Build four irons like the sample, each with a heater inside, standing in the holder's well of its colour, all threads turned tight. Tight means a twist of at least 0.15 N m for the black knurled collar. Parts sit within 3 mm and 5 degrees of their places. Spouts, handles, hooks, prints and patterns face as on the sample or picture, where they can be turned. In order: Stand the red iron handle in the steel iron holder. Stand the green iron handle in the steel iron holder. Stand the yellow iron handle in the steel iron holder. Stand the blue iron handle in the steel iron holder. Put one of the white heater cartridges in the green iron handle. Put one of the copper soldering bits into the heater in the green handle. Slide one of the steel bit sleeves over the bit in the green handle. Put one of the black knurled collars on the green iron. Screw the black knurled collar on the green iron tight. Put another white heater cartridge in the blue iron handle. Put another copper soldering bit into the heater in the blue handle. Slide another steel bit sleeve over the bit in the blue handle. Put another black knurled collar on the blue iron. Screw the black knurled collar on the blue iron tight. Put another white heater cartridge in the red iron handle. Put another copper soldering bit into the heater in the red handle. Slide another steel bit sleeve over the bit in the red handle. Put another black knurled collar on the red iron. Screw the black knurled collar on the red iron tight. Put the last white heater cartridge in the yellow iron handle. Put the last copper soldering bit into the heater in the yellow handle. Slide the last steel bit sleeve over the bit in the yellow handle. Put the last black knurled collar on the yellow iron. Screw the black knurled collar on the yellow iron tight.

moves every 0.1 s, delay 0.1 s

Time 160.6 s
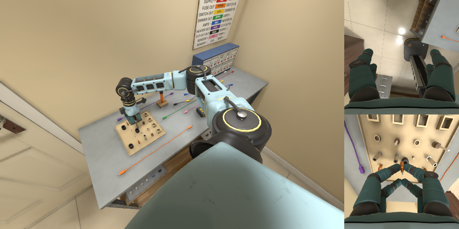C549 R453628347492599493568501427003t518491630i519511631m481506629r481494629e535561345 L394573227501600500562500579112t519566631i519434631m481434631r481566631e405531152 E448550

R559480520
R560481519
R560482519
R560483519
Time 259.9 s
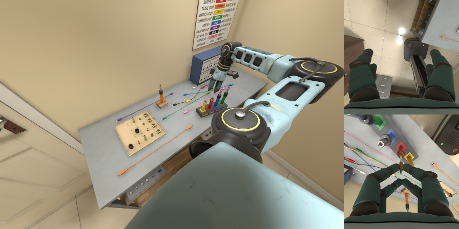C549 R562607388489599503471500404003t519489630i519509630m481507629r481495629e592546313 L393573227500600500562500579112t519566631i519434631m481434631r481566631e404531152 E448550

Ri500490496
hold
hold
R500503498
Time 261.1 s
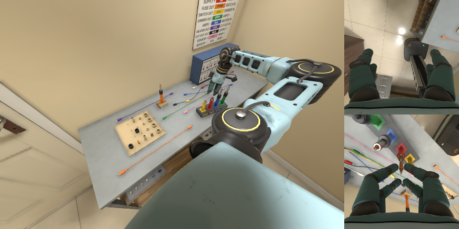C549 R563611388489599503471500404011t519485630i519513631m481511629r481491629e592546314 L393573227500600500562500579112t519566631i519434631m481434631r481566631e404531152 E448550

Rm500504501r500494501
R501496499t500499500r500496501
R500491499t500497501i500503500m500505501r500495501
R500482499t500497501i500503500
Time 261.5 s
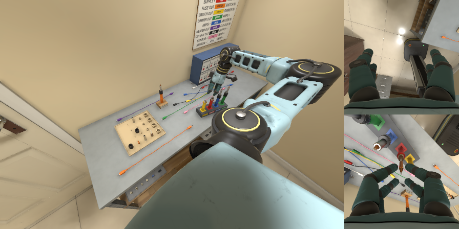C549 R563611388489599503471500404015t519485630i519515631m481515630r481485630e592546313 L393573227500600500562500579112t519566631i519434631m481434631r481566631e404531152 E448550

R498476498
R490476496
R479480494t500499500
R465488492
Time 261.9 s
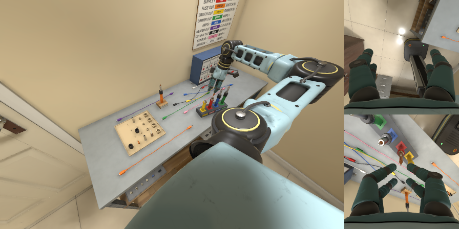C549 R560603387489599504471500404020t519482631i519518631m481518631r481482631e592545313 L393573227500600500562500579112t519566631i519434631m481434631r481566631e404531152 E448550

R453495490
R444503488e491506514
R440507487500500500500
R438510486
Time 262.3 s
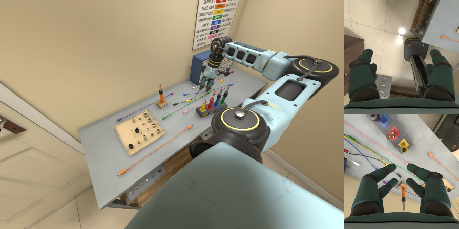C549 R543602384490599503471500404021t519481631i519518631m481518631r481482631e589546318 L393573227500600500562500579112t519566631i519434631m481434631r481566631e404531153 E448550

R438511486
R438513486r500499500
R439515486
R439516486
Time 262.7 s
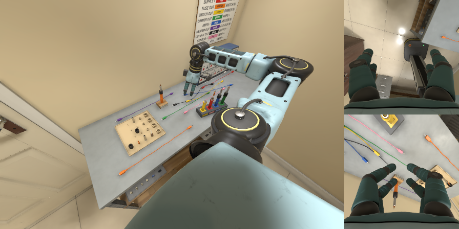C549 R521607379490599503471500404021t519481631i519518631m481518631r481482631e581549327 L393573227500600500562500579112t519566631i519434631m481434631r481566631e404531152 E448550

R439516487
R439517487500500500500
R439517487
R440518486
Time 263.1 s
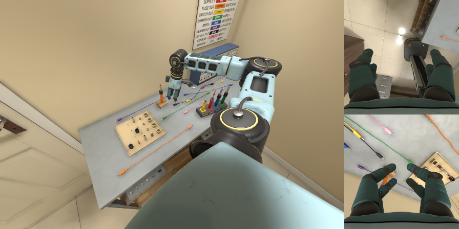C549 R498613375491600503471500404021t519481631i519518631m481518631r481481631e568554337 L394573227500600500562500579112t519566631i519434631m481434631r481566631e404531152 E448550

R440519486
R441520487e450514517
R441520487
R441520487
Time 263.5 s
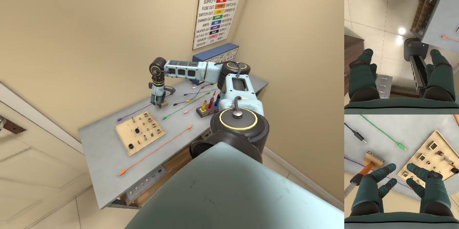C549 R476620370491600503471500404021t519481631i519518631m481518631r481481631e551560343 L394573227500600500562500579112t519566631i519434631m481434631r481566631e405531152 E448550

R441521487
R442522488
R444523488
R449522489
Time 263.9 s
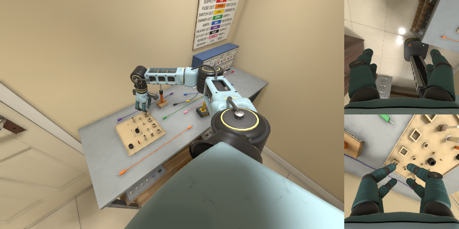C549 R455628366491600502471500404021t519481631i519518631m481518631r481481631e531565344 L394573227500600500562500579112t519566631i519434631m481434631r481566631e405531152 E448550

R455521490
R463519492
R471518494500500500500
R482518497
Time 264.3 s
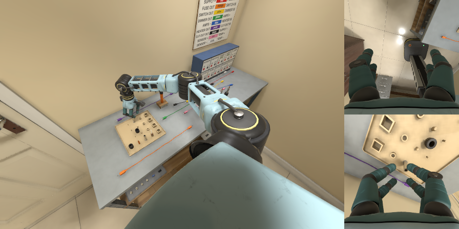C549 R438636362491600503471500404021t519481631i519518631m481518631r481481631e515569340 L394573227500600500562500579112t519566631i519434631m481434631r481566631e405531152 E448550

R491518498
R498514500501500501500
R501510500
hold
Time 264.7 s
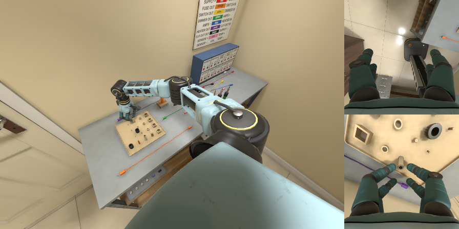C549 R435642362491600502471500404021t519481631i519518631m481518631r481481631e512572338 L394573227501600500562500579112t519566631i519434631m481434631r481566631e405531152 E448550

hold
R501500500
hold
hold
R501499499
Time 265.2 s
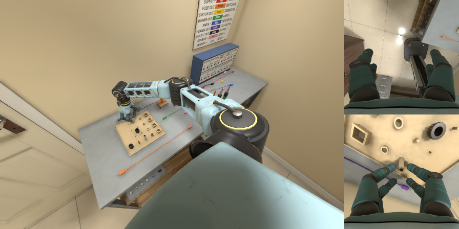C549 R435643362491600503471500404021t519481631i519518631m481518631r481481631e511572338 L394573227501600500562500579112t519566631i519434631m481434631r481566631e405531152 E448550

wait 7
R502500500
hold
hold
hold
R502500500t500505500i500495500m500495500r500504500
R502501501
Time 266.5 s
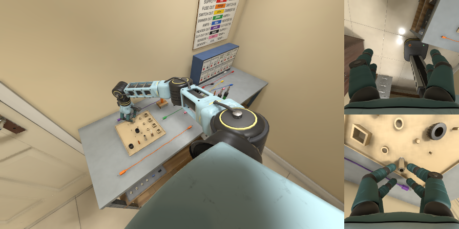C549 R435643362491600503471500404019t519482631i519517631m481518631r481482631e512572338 L394573227501600500562500579112t519566631i519434631m481434631r481566631e405531152 E448550

R502501500t500505500r500504500
Rt500505500i500495500m500495500r500504500
Rt500504500m500496500r500504500
Rt500501500i500499500r500504500
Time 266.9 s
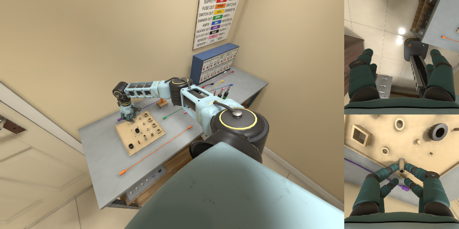C549 R435644362491600503471500404009t519488632i519513631m481512631r481487631e512572338 L394573227501600500562500579112t519566631i519434631m481434631r481566631e405531152 E448550

R501496500t500503499i500496498m500497499r500503499
R501491500t500506497i500490496m500493497r500507497
R502482500t500509496i500486494m500489495r500510495
R504474500
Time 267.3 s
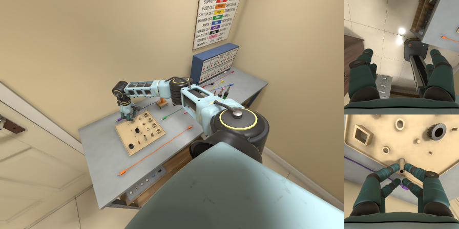C549 R435641362491600503471500404007t519489631i519512631m481506629r481493629e513571338 L394573227501600500562500579112t519566631i519434631m481434631r481566631e405531152 E448550

R513469501t500509497r500507497
R524467504i500486494
R538468507
R548468510
